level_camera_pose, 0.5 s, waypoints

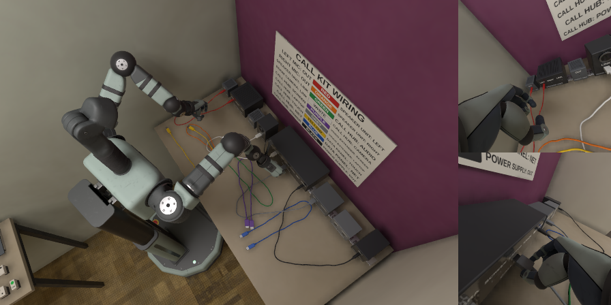R 128 1364 530, 37 89 28, 60 1 -80, 9, tips 13 24 104, 13 52 105, 6 38 52, -8 37 46. L -225 1207 760, 20 98 -7, -37 0 -93, 10, tips 14 -23 91, 15 -55 92, 6 -37 62, -9 -34 55. Base. Camera 1411, -8 91 42, 100 9 0
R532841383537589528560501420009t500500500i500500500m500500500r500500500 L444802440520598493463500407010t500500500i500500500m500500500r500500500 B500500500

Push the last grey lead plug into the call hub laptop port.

R533841384536589529560501420000t502517494i503483493 L444802440519598493463500407010m500500499
